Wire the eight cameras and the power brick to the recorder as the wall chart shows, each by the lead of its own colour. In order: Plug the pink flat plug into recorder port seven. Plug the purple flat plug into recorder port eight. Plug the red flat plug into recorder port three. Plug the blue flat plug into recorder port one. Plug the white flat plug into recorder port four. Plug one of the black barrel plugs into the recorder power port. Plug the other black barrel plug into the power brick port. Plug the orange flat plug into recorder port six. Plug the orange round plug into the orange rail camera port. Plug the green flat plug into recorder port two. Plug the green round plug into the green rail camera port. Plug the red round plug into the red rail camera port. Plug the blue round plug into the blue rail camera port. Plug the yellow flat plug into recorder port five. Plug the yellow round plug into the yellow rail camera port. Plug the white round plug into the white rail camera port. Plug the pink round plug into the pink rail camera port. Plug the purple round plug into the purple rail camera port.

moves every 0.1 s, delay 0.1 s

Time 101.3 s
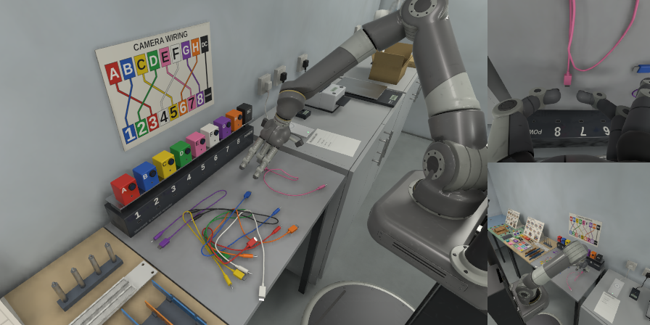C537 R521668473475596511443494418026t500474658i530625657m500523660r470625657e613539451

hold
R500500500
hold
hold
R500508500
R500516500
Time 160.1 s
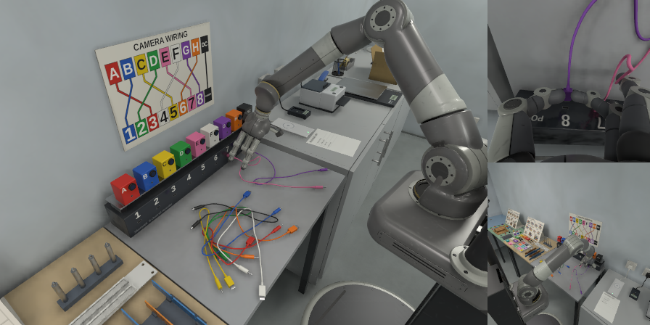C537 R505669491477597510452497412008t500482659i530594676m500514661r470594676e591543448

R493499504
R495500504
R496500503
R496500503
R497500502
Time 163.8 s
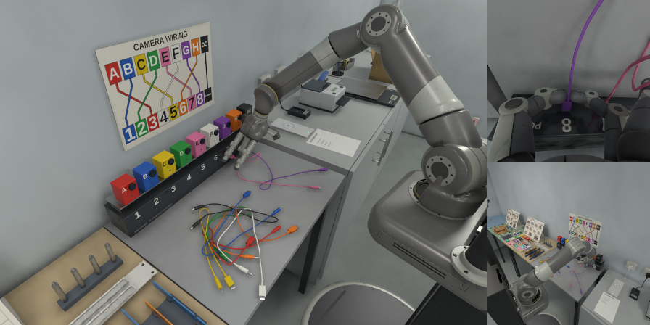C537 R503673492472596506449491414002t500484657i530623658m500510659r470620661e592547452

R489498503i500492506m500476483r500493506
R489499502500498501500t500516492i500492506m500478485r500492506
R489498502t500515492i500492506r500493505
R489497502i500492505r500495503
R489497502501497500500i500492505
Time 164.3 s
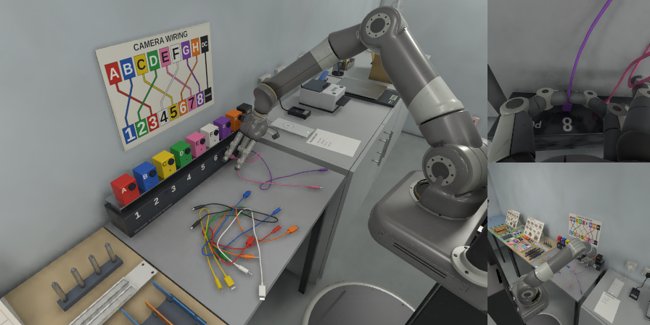C537 R502673493472596506450491414000t500487655i530612667m500508658r470608670e592548452

Ri500492505r500501499
Ri500492505
Ri500492505
R488497501
R487496500
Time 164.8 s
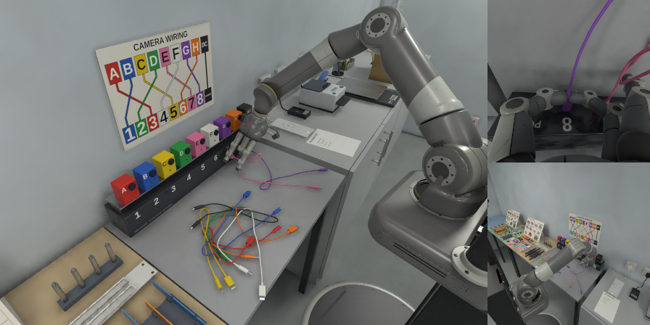C537 R502673492472596506451491414000t500487655i530600674m500508658r470603673e591548452

R486495498500498500500
hold
R486496499
hold
hold
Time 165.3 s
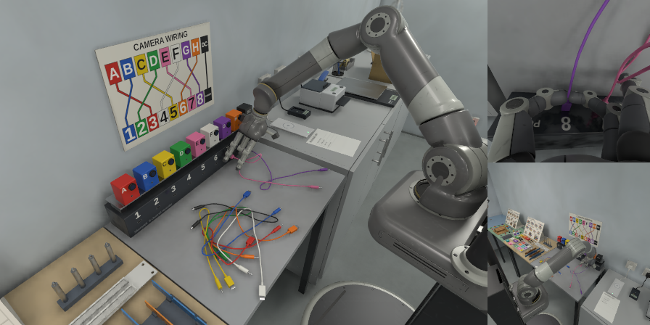C537 R502672492472596506450491414000t500487655i530598675m500508658r470603673e591547452

R491499501501498500500t500513493i500502498m500481487r500503498
R495500502501499500500t500505498i500512492m500493495r500513491
R497500501t500494502i500520487m500507501r500520485
R499499501500500500500t500491503i500523484m500512502r500518486
R499499501t500490503i500517487m500513502r500511491
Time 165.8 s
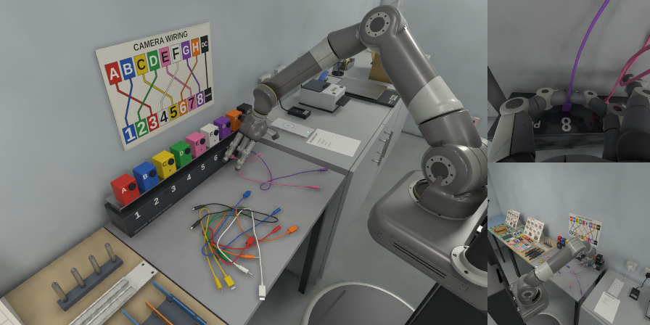C537 R502673492472596507449491414006t500483656i530615664m500513658r470616665e591547451

R500500501t500491503r500506495
R501499500t500493502m500504501r500504496
R502496500t500498500m500501500
R502490499500501500500t500501499i500501500m500499500r500505496
R503485498
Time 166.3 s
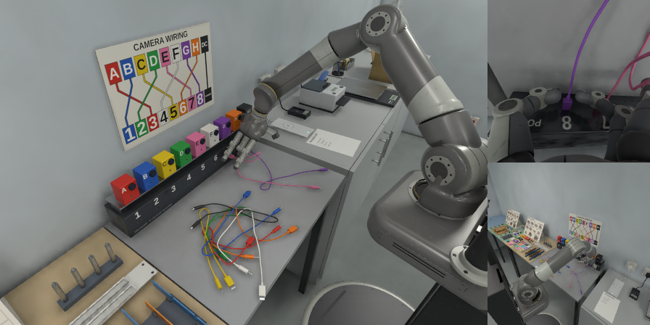C537 R502671492472596507449491414023t500475659i530624657m500522660r470616664e592545451

R504482496500501500500r500505496
R505482496t500501500r500505496
R503489498r500504496
R501496499
hold
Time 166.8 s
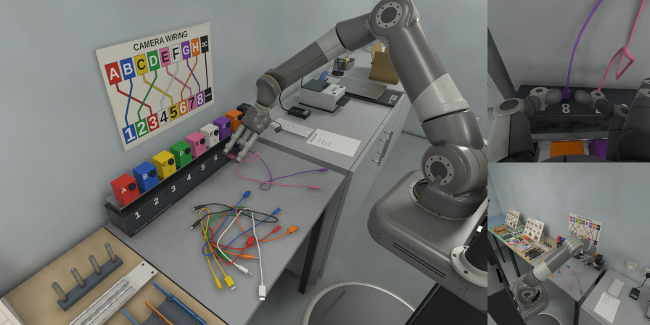C537 R504664491472596508448491415020t500477658i530625657m500521660r470622660e595541448

Rr500505496
hold
Rr500504496
Rt500497500m500503500r500501499
R500499497500501500500
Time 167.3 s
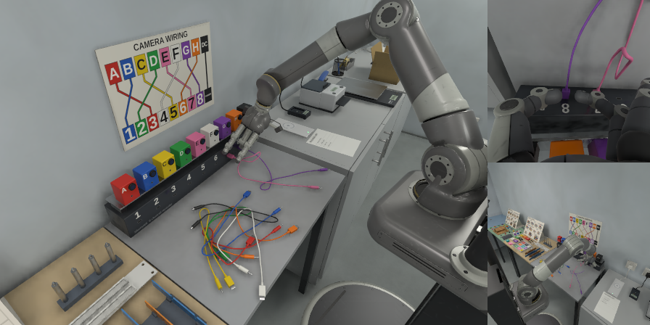C537 R504664491472596507448491415020t500477658i530625657m500521660r470625656e595541448

R500497492500502500500
R500494482500504500500t500499500
R500492472500507500500
R499487458501512499500
R499483447501517499500
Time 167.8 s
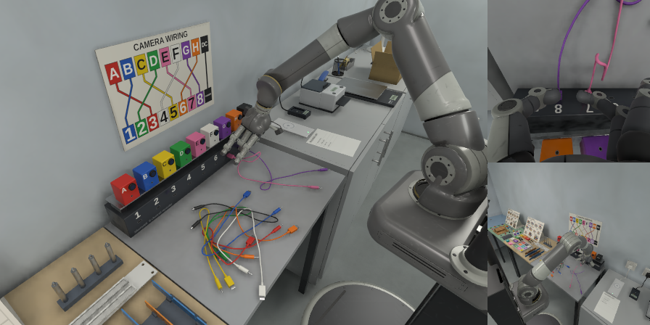C537 R504661481473596510440491421026t500474658i530625657m500524660r470625657e592532437

R500482443500521499500
R500483443500523499500
R499485446500523499500
R499486448500523499500
R500490448500524499500
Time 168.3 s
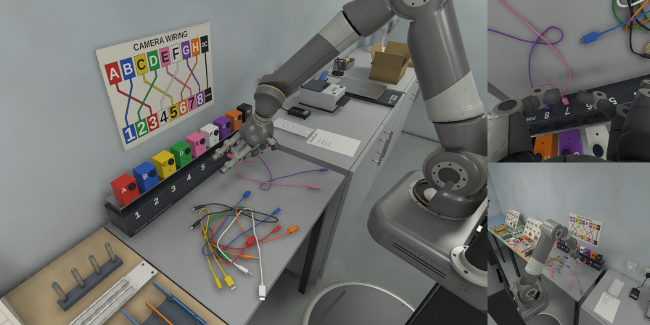C537 R504652450480596521413492451026t500474658i530625657m500524660r470625657e587518409

R499496447500524499500
R498502445500525498500
R498509443500526498500
R499515441500527499500
R499517439500526499500
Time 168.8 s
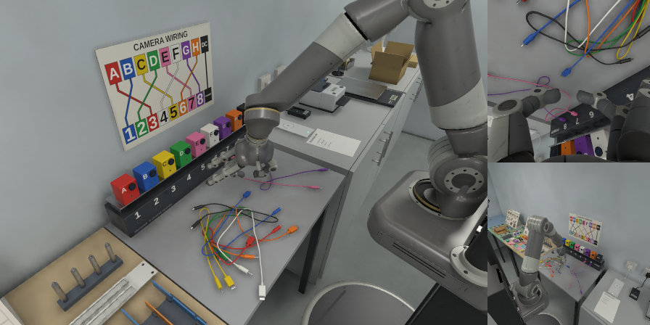C537 R504652420493596528400493498026t500474658i530625657m500524660r470625657e578518392

R499518439500524499500
R499520441499521499500
R500521446499517500500
R499520461500511500500
R500519477500505500500
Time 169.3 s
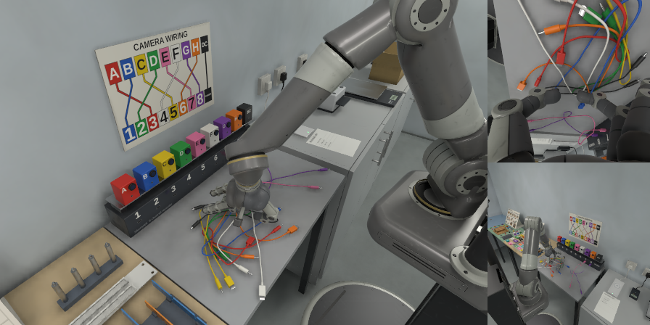C537 R504664387506596528408494539026t500474658i530625657m500524660r470625657e566525379

R500515490499502500500
R501510498
R500504500
hold
hold
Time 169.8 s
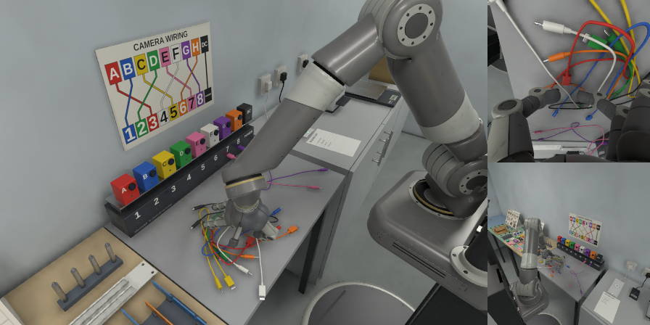C537 R504669384507596528409495541026t500474658i530625657m500524660r470625657e562528378

R500501500500499501500
R500507498499496503500
R500513496498494505500
R499514497
R500514499
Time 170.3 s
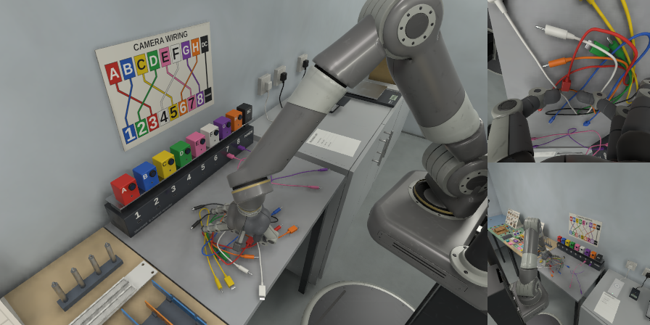C537 R503674383501597526407491536026t500474658i530625657m500524660r470625657e562528378

R500512500
R500508500
R500505500
R500503500
hold
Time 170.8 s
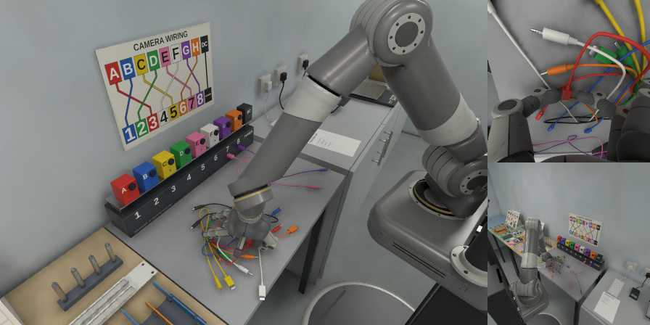C537 R503678383500597526407491536026t500474658i530625657m500524660r470625657e559531377

hold
hold
Rt500506500m500495500
hold
Rm500495500
Rt500503500m500495500
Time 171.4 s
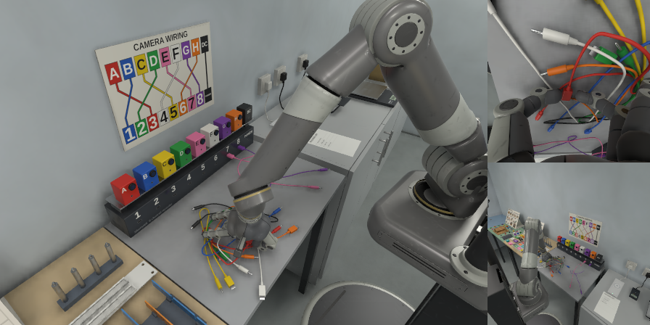C537 R503678383500597526407491536018t500478658i530625657m500520660r470625657e559531377

Rt500503500m500495500
Rm500495500
Rt500504500m500495500
Rt500501499m500496498r500499501
Rt500503498i500497503m500494497r500496504
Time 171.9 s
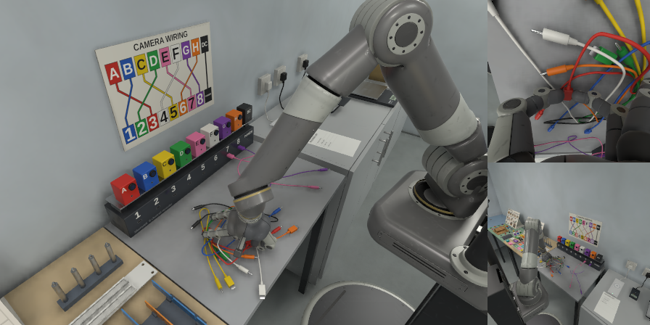C537 R503678383500597526407491536010t500481658i530625657m500515661r470625657e559531377

Rt500503498i500495504r500494505
R500500500i500495504
R500498500t500504498i500496503m500493497r500496503
R500495500i500493505r500494504
R501492500t500505498i500492506m500492496r500493505
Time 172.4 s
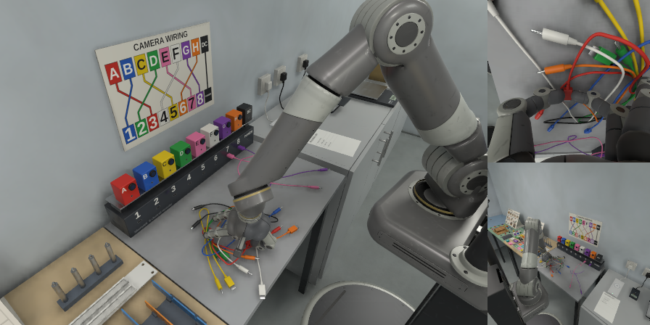C537 R503677383500597526407491536009t500481658i530619661m500514660r470618662e560530377

R501489500i500492506m500491495r500492506
R500486500t500506497i500492505m500490495r500493505
R500484500t500507497i500493504m500489495r500493505
R500483500t500507496i500493504m500489494r500494503
R500484500t500506497i500492504m500491495r500493504
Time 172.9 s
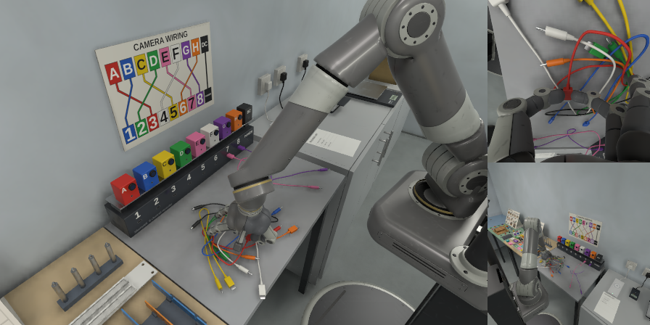C537 R503670383500597526407491535009t500481658i530607669m500514661r470608670e565526378

R500487500t500505498i500493504m500492496r500494504
R500492500500500500500i500493504r500492504
Ri500494503r500494503
Ri500495503r500497501
Rr500497501
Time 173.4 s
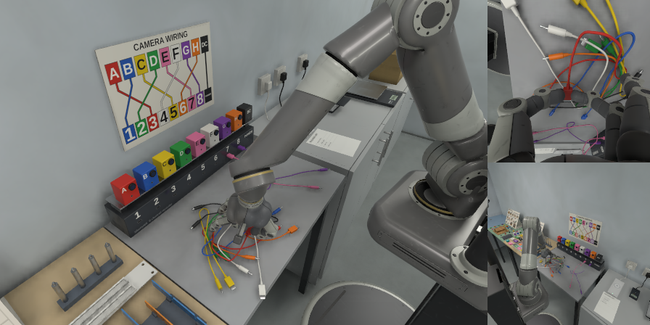C537 R503665383500597526407490535009t500481659i530598675m500514661r470598675e567524379

hold
R501496501501500500500t500507496i500501500m500489494r500499500
R503491502502501499500t500508495i500500499m500486492
R505485503502501499500r500500501
R505479504503502498500t500509495i500499500m500485492r500499501
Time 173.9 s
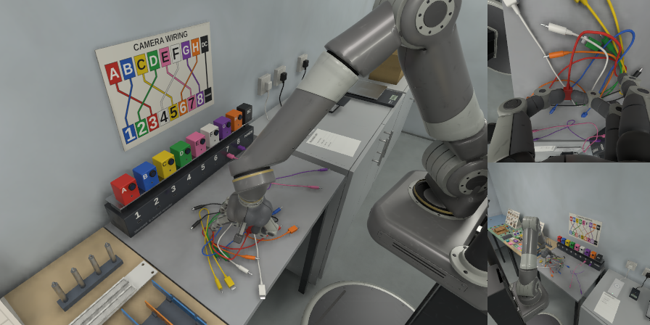C537 R504663383501596528407491536009t500481659i530596676m500514661r470596675e570523378

R507474505505503498500
R509470506506503497500t500510495m500484491
R512468509506503497500t500512493m500481488
R515468513506504497500t500513492m500479486
R518470516506504497500t500515491m500477485
